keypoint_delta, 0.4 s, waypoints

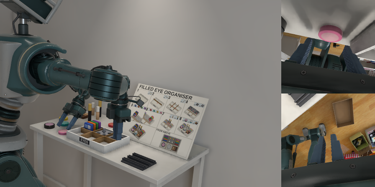R -60 445 1153, 0 100 0, 52 0 -86, 13. L -359 564 1556, -40 76 -51, 79 0 -62, 67. Base. Camera 604, 2 23 97, 100 -7 0

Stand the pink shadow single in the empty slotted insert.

R499500500501501500500501499 L500522500500500500500500500 B499500500
